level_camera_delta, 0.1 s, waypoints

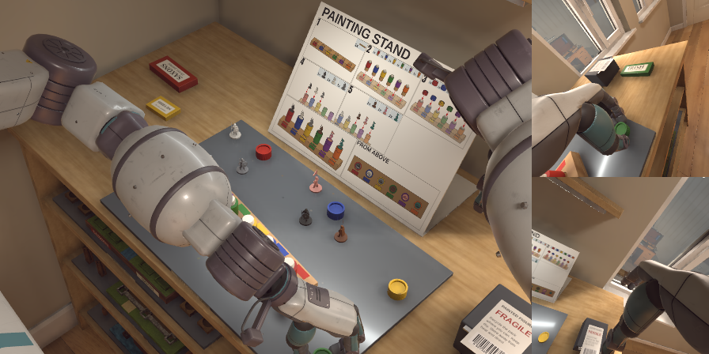R 325 596 622, 9 99 9, 82 -12 56, 119, tips 21 -14 152, 30 130 154, 6 130 155. L 91 964 586, 0 100 0, -100 0 -9, 26, tips 21 -34 154, 34 -81 155, 9 -81 155. Camera 997, 0 70 72, 100 0 0

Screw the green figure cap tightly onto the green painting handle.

R501501501500499500500t500500500i500500500 L499502500500500500484t501485496i499506498m500507497
